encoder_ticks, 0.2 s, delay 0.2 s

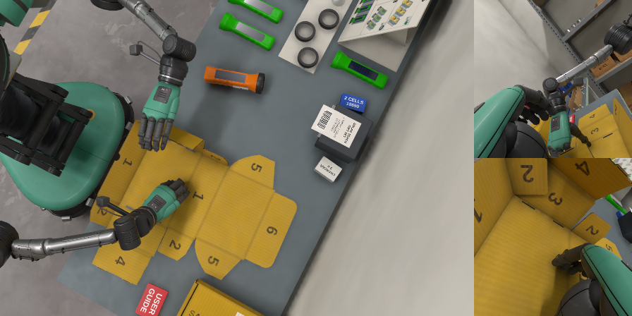R joints 70 25 -55 71 83 -70 -46, 601 -49 15, 1 2 -100, 21 98 2, 96, tips 15 -10 123, 21 100 126, 4 103 124, -12 102 122, -28 101 104. L joints 52 39 -26 95 113 -67 -55, 531 78 181, 9 -62 -78, -9 78 -63, 60, tips 16 -10 125, 21 -85 125, 4 -85 125, -12 -86 122, -28 -88 109. Torso joints 190. Base. Camera 829 -69 1339, -7 16 -99, 91 42 0
2844,2330,1426,2850,2991,1246,1519,96,15,-10,123,21,100,126,4,103,124,-12,102,122,-28,101,104,2640,2496,1747,3133,3338,1281,1421,60,16,-10,125,21,-85,125,4,-85,125,-12,-86,122,-28,-88,109,190,0,0,2048

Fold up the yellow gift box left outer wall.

2800,2451,1464,3057,3033,1261,1606,72,15,5,124,21,89,125,4,89,125,-12,89,122,-27,94,107,2695,2514,1722,3114,3304,1237,1462,86,15,7,124,21,-99,125,4,-99,125,-12,-99,122,-28,-99,105,189,0,0,2048
